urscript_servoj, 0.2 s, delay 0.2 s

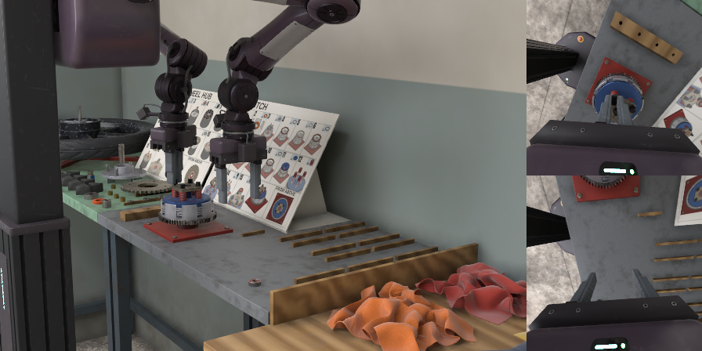R joints 82 36 -121 123 -62 -24 83, 288 -126 130, 0 0 -100, 100 0 0, 66. L joints 71 39 -111 124 -70 -30 104, 266 127 123, -2 1 -100, 93 37 -1, 10. Torso joints 881. Base. Camera -521 -1466 508, 53 82 -21, 84 -54 0
servoj([1.4398, 0.6207, -2.1144, 2.1527, -1.0825, -0.4240, 1.4517]) # right
rq_move(103) # right
servoj([1.2374, 0.6784, -1.9421, 2.1589, -1.2206, -0.5222, 1.8189]) # left
rq_move(233) # left
set_torso([0.881])
set_base([0.000, 0.000, 0.0000])

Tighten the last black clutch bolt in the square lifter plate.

servoj([1.4434, 0.6222, -2.1125, 2.1590, -1.0868, -0.4230, 1.4566]) # right
servoj([1.3422, 0.6415, -2.0561, 2.1718, -1.1413, -0.4784, 0.9150]) # left
rq_move(255) # left
set_torso([0.879])
